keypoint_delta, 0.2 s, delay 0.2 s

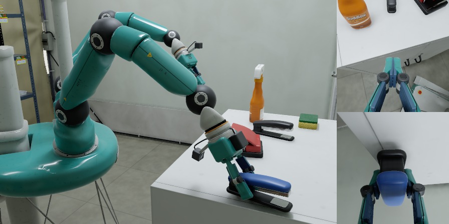R 179 385 645, 46 82 -35, 60 0 80, 37. L 126 268 1268, 49 73 -48, -70 0 -72, 0. Camera 421, -1 29 96, 100 2 0

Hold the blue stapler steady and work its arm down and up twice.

R500488500523499530479499471 L500500500
